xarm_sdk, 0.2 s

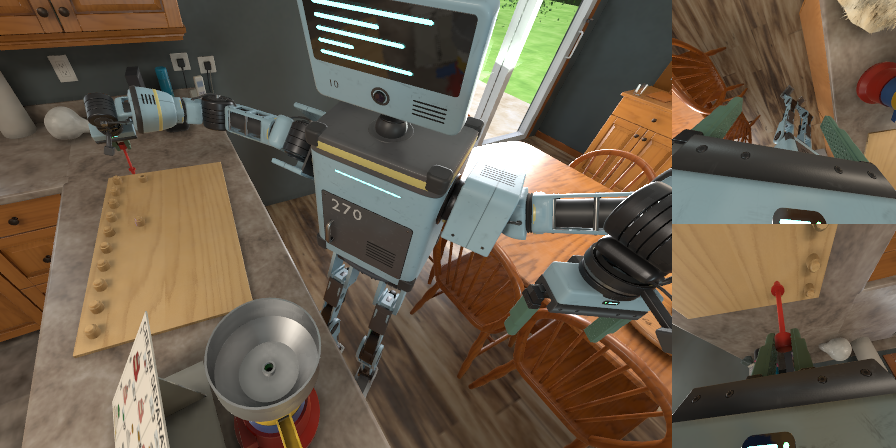R 225 -850 214, -26 -50 -83, 87 -49 2, 20. L 271 403 388, 0 0 -100, 49 -87 0, 110. Base. Camera 649 236 797, -63 -36 -69, -54 84 6
right.set_servo_cartesian([224.5, -849.9, 214.0, 178.6, 34.3, 60.0])
right.set_gripper_position(155)
left.set_servo_cartesian([271.1, 403.4, 387.9, -179.9, -0.2, 29.0])
left.set_gripper_position(850)
base.move(0.0, 0.0, 0.0)

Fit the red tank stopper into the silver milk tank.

right.set_servo_cartesian([257.9, -796.1, 234.0, 178.9, 33.9, 65.7])
right.set_gripper_position(90)
base.move(-0.1, 0.0, 0.0)
